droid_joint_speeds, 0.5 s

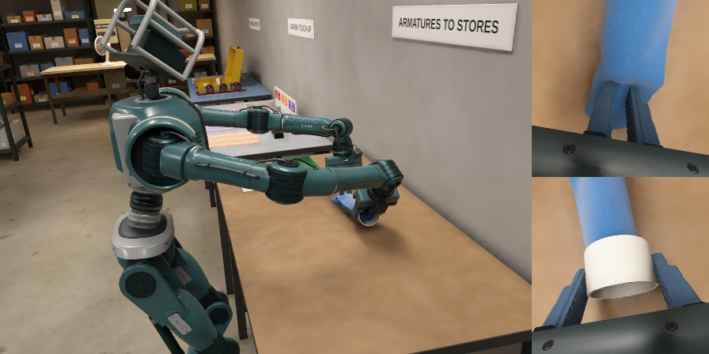R joints 80 34 -92 56 -55 68 102, 594 -166 49, 0 61 -79, 100 -1 0, 65. L joints 79 5 -79 48 -96 82 -49, 590 6 47, 0 -21 -98, -100 1 0, 14. Torso joints 418. Base. Camera 131 -1278 633, 14 92 -36, 98 -18 -6

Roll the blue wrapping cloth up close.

[-0.01, -0.02, 0.00, 0.03, -0.01, -0.04, 0.03, 0.45, 0.00, 0.00, 0.00, 0.00, 0.00, 0.00, 0.00, 0.87, 0.000, 0.000, 0.000, 0.000]
